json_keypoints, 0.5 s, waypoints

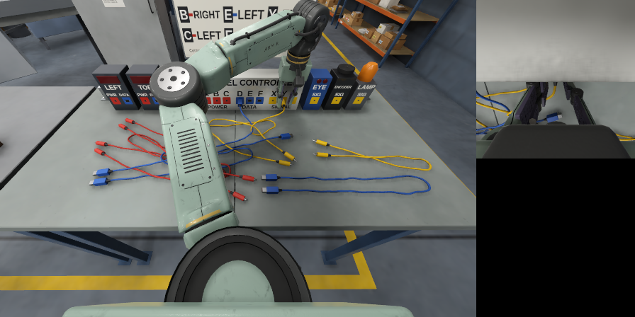R 791 -171 66, 14 0 -99, 0 -100 0, 28. Base. Head 0 52. Camera 232 0 429, 62 0 -78, 0 -100 0
{"arm": {"points": [774.9, -171.8, 184.6, 791.1, -147.5, 65.8, 791.0, -195.4, 65.7]}, "base": [0.0, 0.0, 0.000], "head": [0.000, 0.902]}

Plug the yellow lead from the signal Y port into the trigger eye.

{"arm": {"points": [748.0, -89.9, 244.4, 757.3, -62.1, 125.6, 770.6, -108.1, 125.6]}, "base": [0.1, 0.0, 0.000]}
